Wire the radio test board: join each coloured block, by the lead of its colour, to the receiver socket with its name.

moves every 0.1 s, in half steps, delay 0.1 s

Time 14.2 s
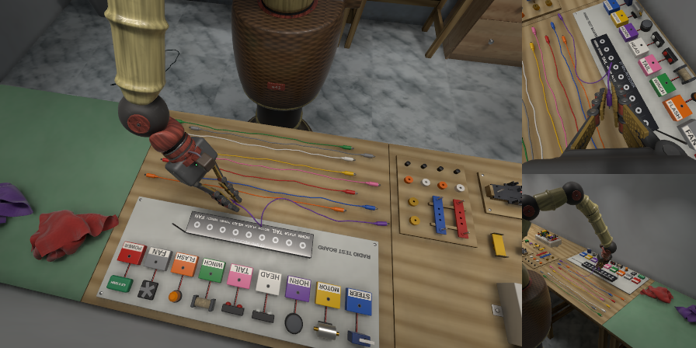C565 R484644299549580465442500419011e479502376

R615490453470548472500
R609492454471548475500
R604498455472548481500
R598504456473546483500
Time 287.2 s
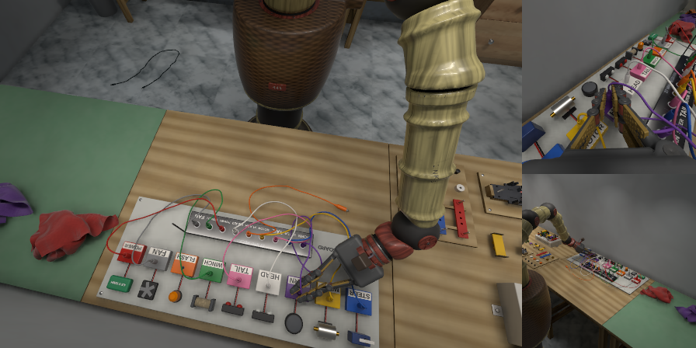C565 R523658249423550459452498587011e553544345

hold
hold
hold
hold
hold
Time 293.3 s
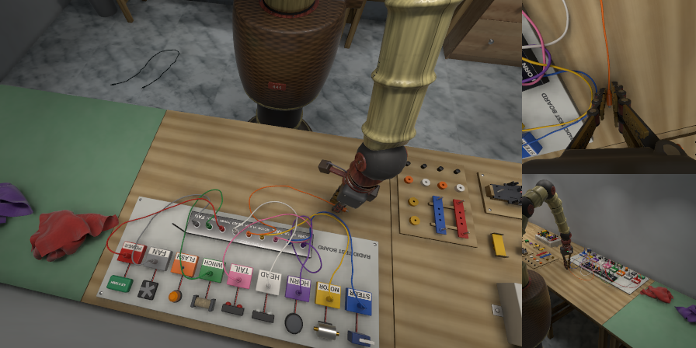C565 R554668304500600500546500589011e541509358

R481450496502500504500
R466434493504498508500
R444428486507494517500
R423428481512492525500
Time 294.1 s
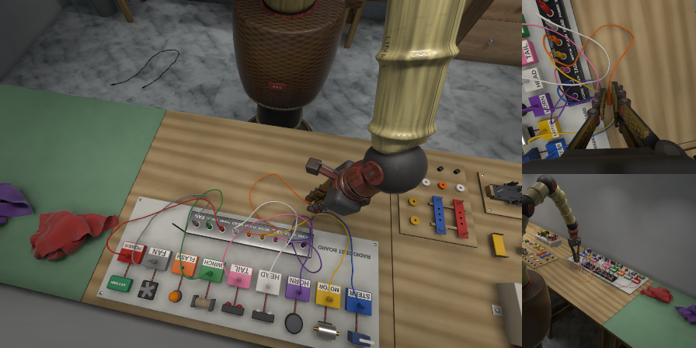C565 R530647298475596511539499592011e535501360

R382450470515486545500
R382452470514486543500
R382462467510480541500
R379474468508474537500
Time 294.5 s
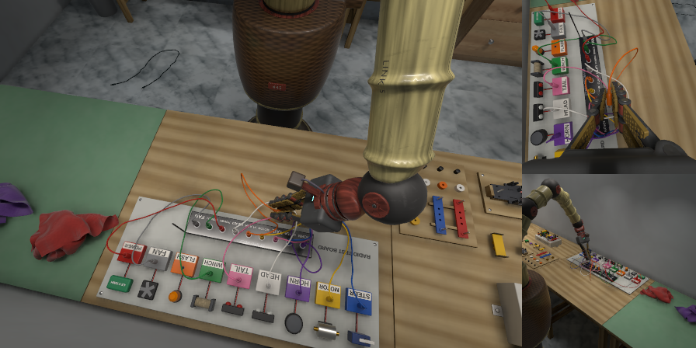C565 R507638291448584517530499595011e533506356

R379490468506464533500
R377502466502456528500
R379512468500452524500
R379514465499450523500
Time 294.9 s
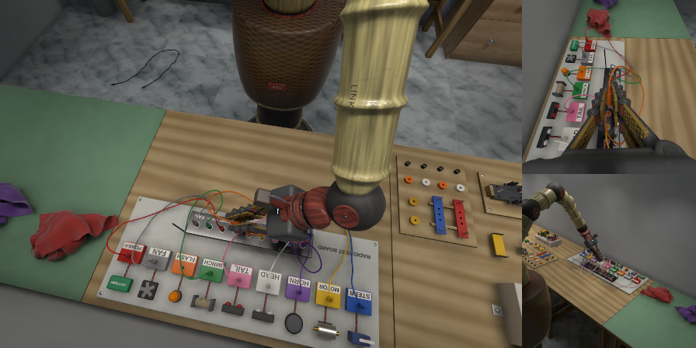C565 R483637284429571504506500600011e528511353

R381516464497450522500
R384518464495450521500
R400518462495452518500
R418524460494454515500
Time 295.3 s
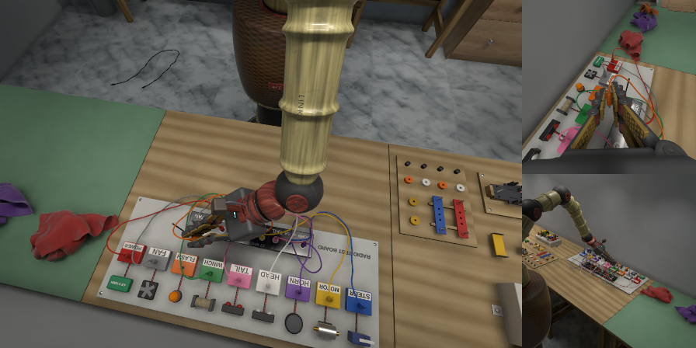C565 R459641276423559479473500596011e517513353

R445532457494460513500
R465538456493466510500
R482536459495472507500
R489530463497476505500
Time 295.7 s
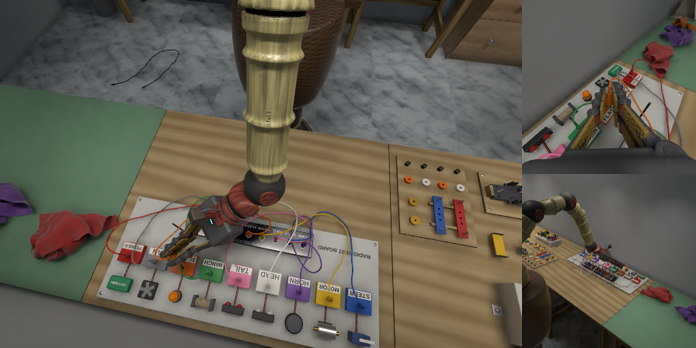C565 R449647267426552457450500586011e508521352

R495522475496484502500
R496514485497488501500
Re491508474
Re495504475
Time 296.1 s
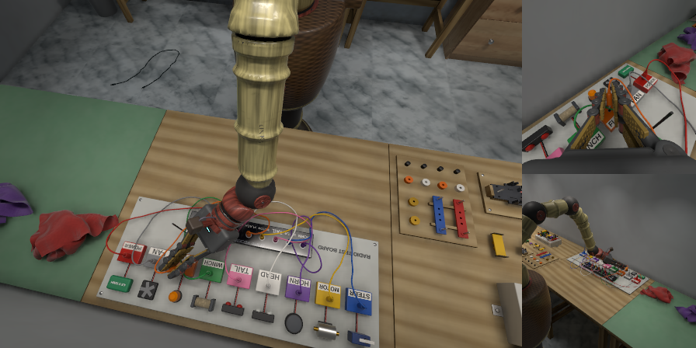C565 R448652262430550449441500581011e505526351

R501498503
hold
hold
Re498502474
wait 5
R499508502
R499518502
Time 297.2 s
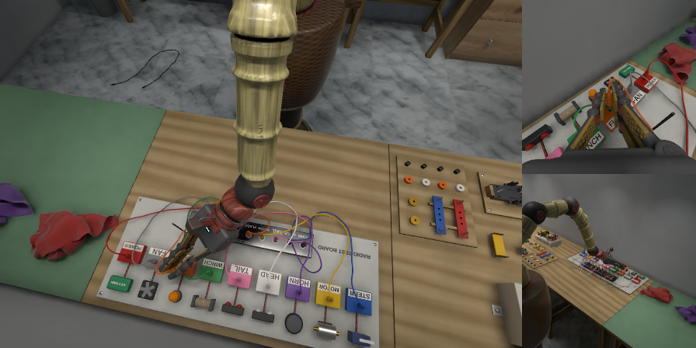C565 R448652262430550449441500581011e504527351

R499522502
R499514502
R501508503
R502508504500500500500
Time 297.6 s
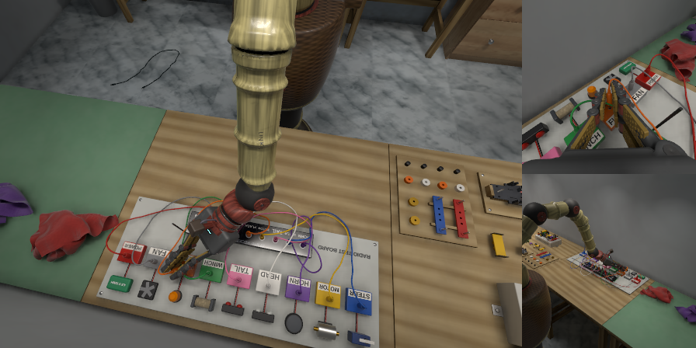C565 R448656262430550449441500581011e504530350

R505510506
R509506508502500501500
R514506512
R517506514
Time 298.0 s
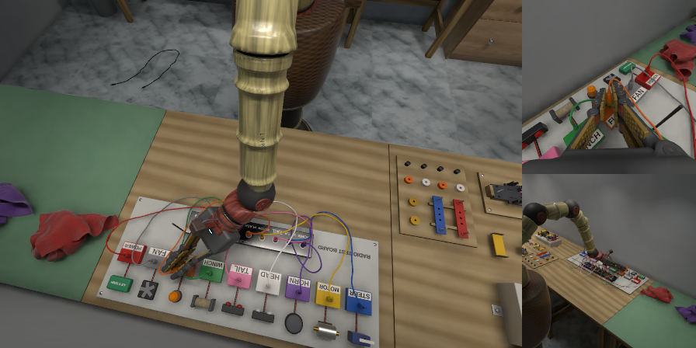C565 R448656262429549449441500581011e505531350

R520506516504498498500
R520508516
hold
R510508510
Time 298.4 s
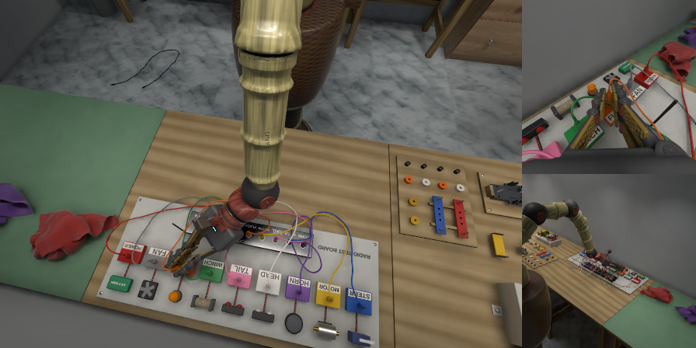C565 R450656263429548449441498581011e506531350

hold
hold
hold
R505514506
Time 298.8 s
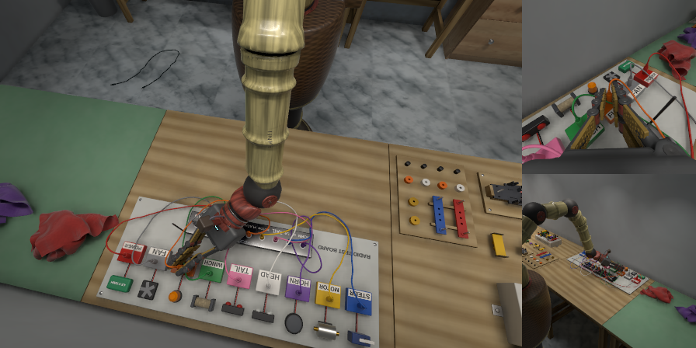C565 R451656264429548449441498581011e507530350

R505520506
R504526508
R504530508
R502524504
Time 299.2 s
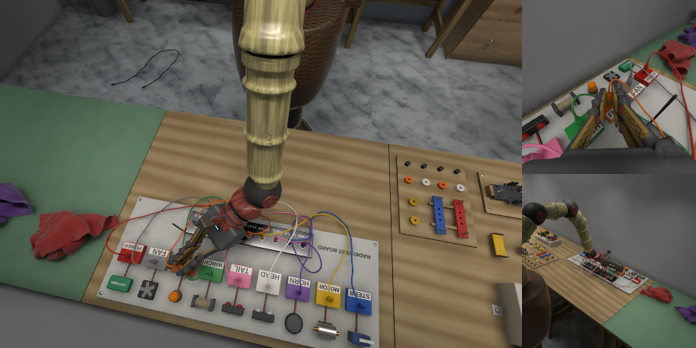C565 R451657264429548449441498581011e507532349

R501522503503500495500
R502522504
hold
hold
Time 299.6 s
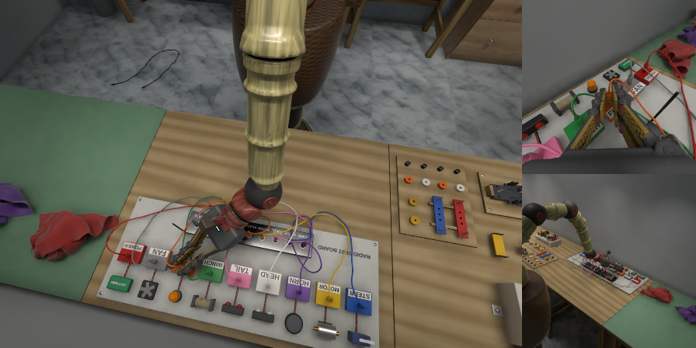C565 R451658264428548449441498581011e507533349

R501520506
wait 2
R499506504
R498496503
R498494503
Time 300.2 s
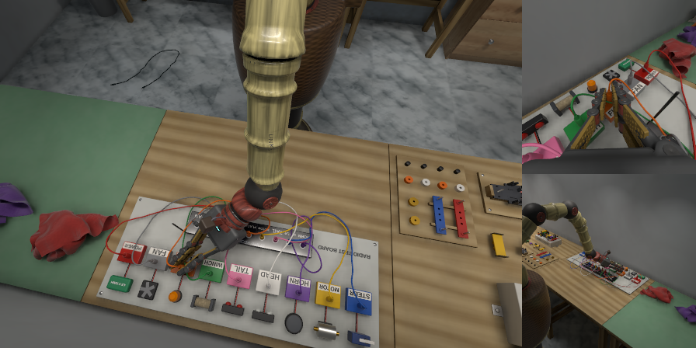C565 R451658264428548449441498581011e507533349

hold
hold
R501496503500500500510
R501496503500500500507
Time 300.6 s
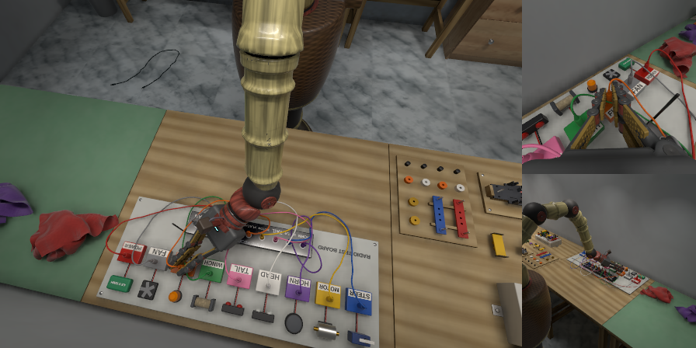C565 R451658264430550450441498581011e506531350

hold
hold
hold
hold
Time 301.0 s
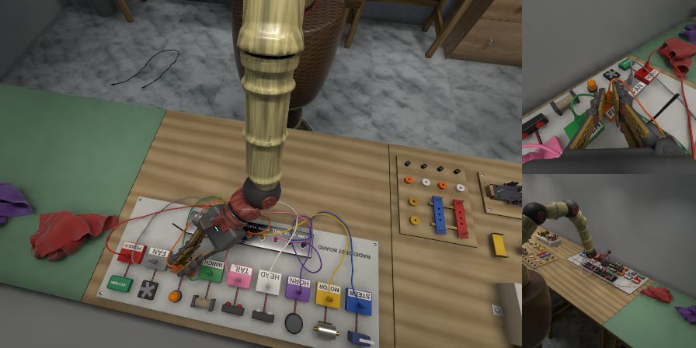C565 R451658264429550450441498581018e506531350

R498498503
hold
hold
hold
